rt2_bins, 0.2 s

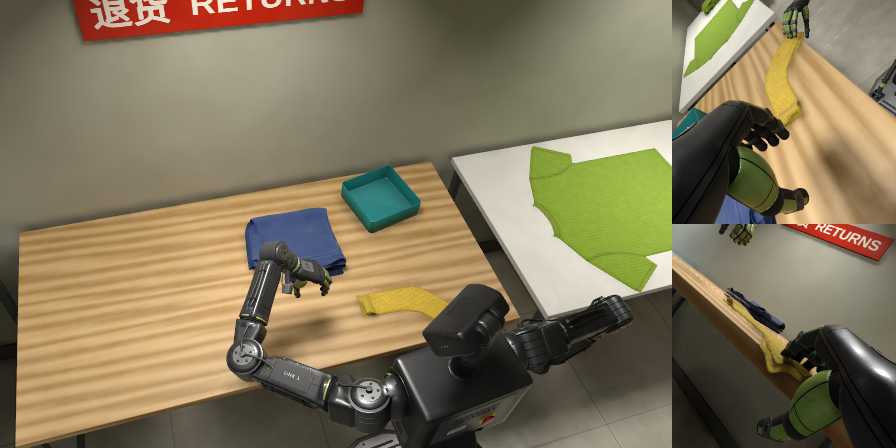R 263 -297 -16, 60 41 -69, 56 39 73, 74, tips 15 4 125, 21 91 126, 4 94 125, -13 90 122, -28 91 109. L 479 187 184, 0 0 -100, 17 99 0, 59, tips 15 -10 125, 21 -84 125, 4 -84 125, -13 -85 121, -28 -87 110. Base. Camera -410 591 1673, 57 -30 -77, -38 -92 8

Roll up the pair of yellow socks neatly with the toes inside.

0 129 129 129 127 129 128 74 128 125 127 128 128 128 128 125 128 128 128 128 128 128 128 128 128 128 128 128 128 97 128 128 128 128 128 128 128 128 128 128 128 128 128 128 128 128 128 128
